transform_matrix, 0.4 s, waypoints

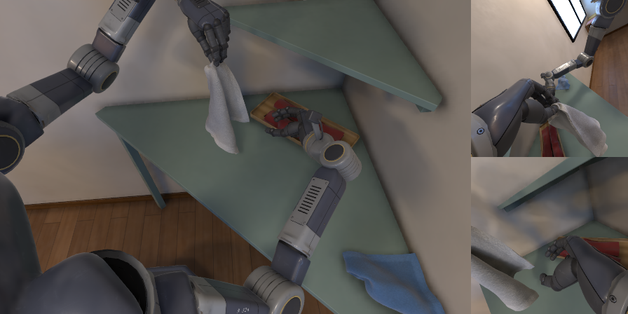R 607 -64 194, -23 86 -46, 97 25 -1, 37, tips 15 22 124, 24 74 125, 6 74 125, -10 40 65, -21 39 59. L 548 74 371, -4 -34 -94, 12 93 -34, 0, tips 20 -43 124, 24 -61 124, 5 -51 126, -10 -43 56, -22 -42 51. Base. Camera 158 -360 776, 42 42 -81, 66 -75 -5
right matrix: -0.106 0.968 -0.227 0.607 0.445 0.250 0.860 -0.064 0.889 -0.010 -0.458 0.194; gripper: 0.037; thumb: 0.015 0.022 0.124; index: 0.024 0.074 0.125; middle: 0.006 0.074 0.125; ring: -0.010 0.040 0.065; little: -0.021 0.039 0.059
left matrix: -0.992 0.120 -0.042 0.548 0.128 0.933 -0.337 0.074 -0.001 -0.340 -0.940 0.371; gripper: 0.000; thumb: 0.020 -0.043 0.124; index: 0.024 -0.061 0.124; middle: 0.005 -0.051 0.126; ring: -0.010 -0.043 0.056; little: -0.022 -0.042 0.051
base: 0.000 0.000 0.000

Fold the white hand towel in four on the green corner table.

right matrix: -0.138 0.942 -0.307 0.616 0.398 0.337 0.854 -0.014 0.907 -0.004 -0.421 0.201; gripper: 0.034; thumb: 0.015 0.021 0.124; index: 0.024 0.072 0.126; middle: 0.006 0.073 0.125; ring: -0.010 0.040 0.066
left matrix: -0.992 0.121 -0.042 0.548 0.128 0.933 -0.337 0.074 -0.001 -0.340 -0.940 0.372; thumb: 0.017 -0.063 0.115; index: 0.023 -0.054 0.122; middle: 0.005 -0.041 0.120; little: -0.021 -0.042 0.051
